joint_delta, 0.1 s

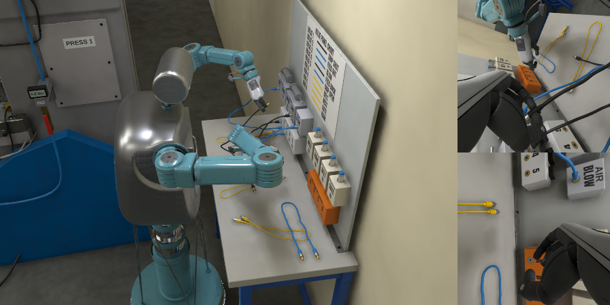R joints 101 18 -102 124 42 -97 64, 449 -66 143, 29 -48 -83, 85 53 -1, 12, tips 17 28 107, 17 66 108, 6 43 74. L joints 109 69 -88 119 108 -57 -50, 460 216 257, 44 0 -90, 0 100 0, 2, tips 18 -34 107, 19 -57 108, 7 -45 63. Torso joints 318. Base. Camera 108 -1332 1245, 10 79 -61, 99 -14 -2

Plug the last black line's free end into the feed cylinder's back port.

R430342503353514374603501t501500500i500500500m500500500 L498500499501499502500498t501490496i501509495m500500500 T501 B500500500
